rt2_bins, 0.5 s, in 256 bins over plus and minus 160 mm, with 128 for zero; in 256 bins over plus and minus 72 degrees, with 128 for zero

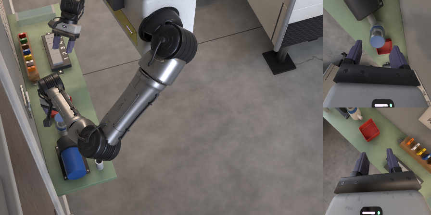R 220 -276 186, 54 46 -71, 64 -76 0, 46. L 351 -31 161, 0 0 -100, 67 -75 0, 70. Base. Camera 546 993 1803, -28 -44 -85, -87 50 2

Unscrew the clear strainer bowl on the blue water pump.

0 128 128 128 128 128 128 130 128 127 103 128 128 128 65 128 128 128
